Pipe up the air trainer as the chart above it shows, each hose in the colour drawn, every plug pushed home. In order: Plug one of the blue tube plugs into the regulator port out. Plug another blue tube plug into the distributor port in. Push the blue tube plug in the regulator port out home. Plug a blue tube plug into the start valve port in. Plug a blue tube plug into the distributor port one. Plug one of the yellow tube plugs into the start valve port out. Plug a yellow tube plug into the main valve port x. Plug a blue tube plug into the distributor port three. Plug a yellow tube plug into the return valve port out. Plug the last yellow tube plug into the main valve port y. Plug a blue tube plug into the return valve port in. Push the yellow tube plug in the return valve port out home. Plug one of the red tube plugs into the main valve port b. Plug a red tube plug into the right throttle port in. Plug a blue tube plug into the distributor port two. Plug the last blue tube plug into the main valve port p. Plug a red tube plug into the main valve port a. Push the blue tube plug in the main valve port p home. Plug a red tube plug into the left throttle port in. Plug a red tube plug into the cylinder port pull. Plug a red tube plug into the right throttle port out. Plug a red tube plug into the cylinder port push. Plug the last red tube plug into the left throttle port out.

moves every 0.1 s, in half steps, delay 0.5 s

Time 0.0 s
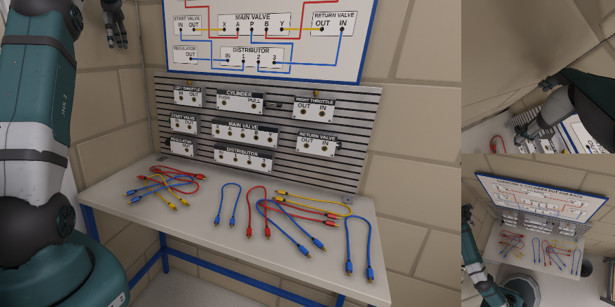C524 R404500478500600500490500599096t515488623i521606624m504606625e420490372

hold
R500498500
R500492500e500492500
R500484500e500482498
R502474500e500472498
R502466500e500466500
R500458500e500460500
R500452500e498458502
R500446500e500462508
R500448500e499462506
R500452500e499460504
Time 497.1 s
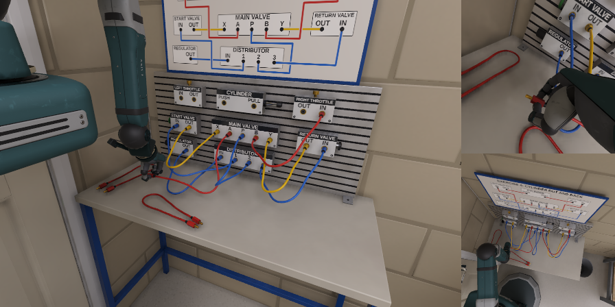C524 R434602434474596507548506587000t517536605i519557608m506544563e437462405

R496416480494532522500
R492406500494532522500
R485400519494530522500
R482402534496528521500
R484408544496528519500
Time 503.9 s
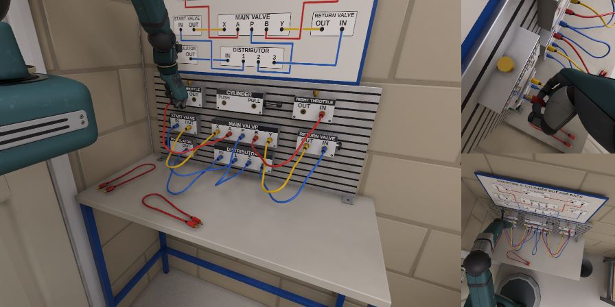C524 R447549478457567560566569469000t518536605i519557607m506545563e437433391

R507498505498502500500
R512496510496504501500
R511498512496504501500
R506500509
R504500507
R504500507
R505500507
R505498507
hold
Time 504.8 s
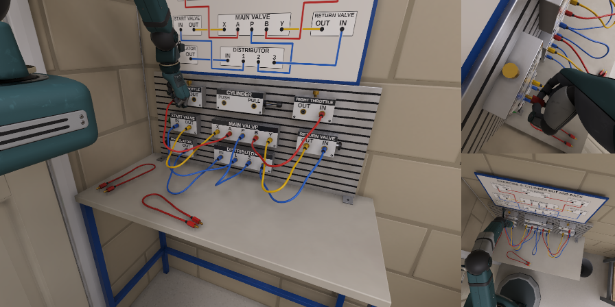C524 R449548480458568560564569467000t518536605i519557607m506545563e438434392

hold
R500500502
hold
hold
R501498506
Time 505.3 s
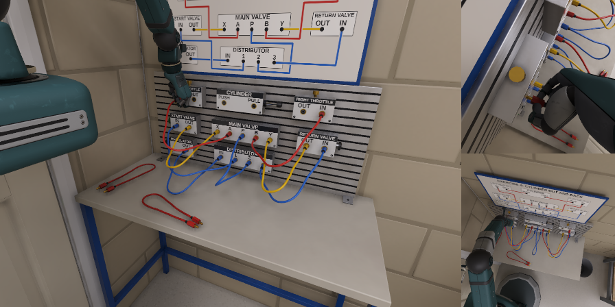C524 R450548482458568560564569466000t517536605i519557607m506545563e438435392

R504496509498502500500
R504496511
R505498515500502500500
R505498515502502500500
R505496515
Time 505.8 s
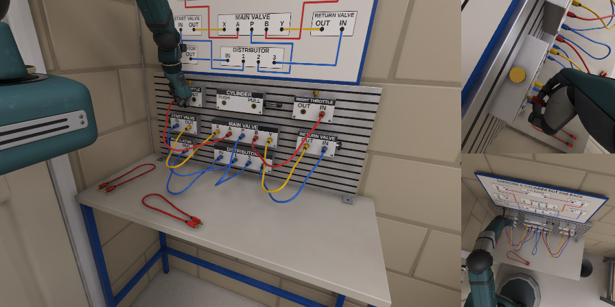C524 R450548482458568560564569466000t517536605i519557607m506545563e438436392

R506498519
R506498521502500500500
R507496523t505518490i504482488
R509496527
hold
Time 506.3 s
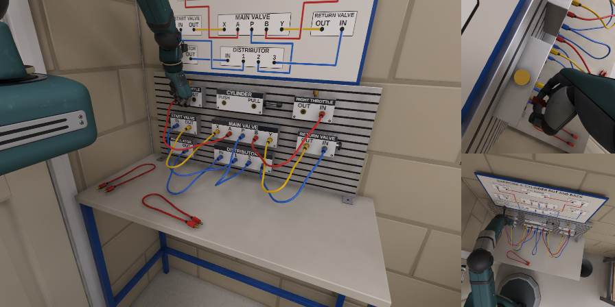C524 R450548483459569560563569465000t516536605i519557607m506545563e438437393

hold
hold
R504496520
R504494518
R502492518
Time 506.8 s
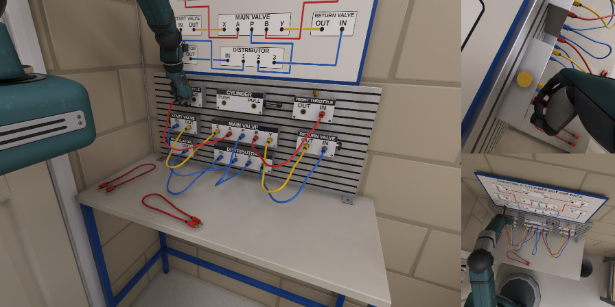C524 R451548484459568560563569465000t513537604i519557607m506545563e439438394

R501490516
hold
hold
hold
hold
R502496508
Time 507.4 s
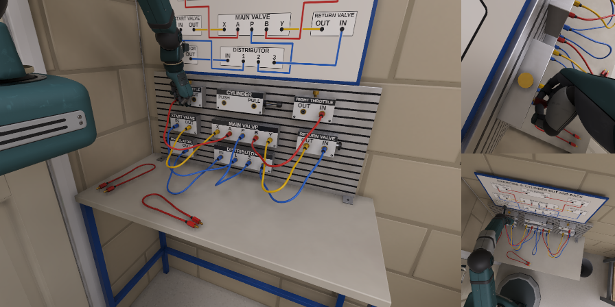C524 R451548485459568561563569465000t513537604i518557607m506545563e439437393

R501498504
R500500500
R499502496
hold
R500502498
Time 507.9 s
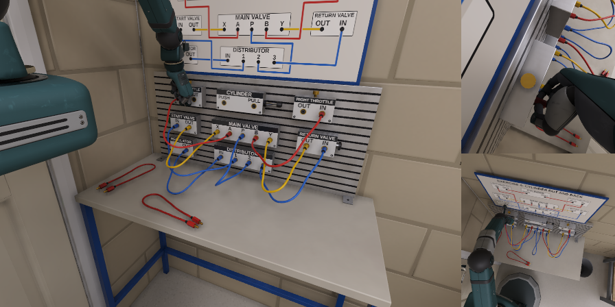C524 R451548485459568561563569465000t514537605i518557608m506545563e439437394

hold
Rt504518489
Rt503514493i503485491
Rt501505498i501495498
R499500496t500499500i500501500
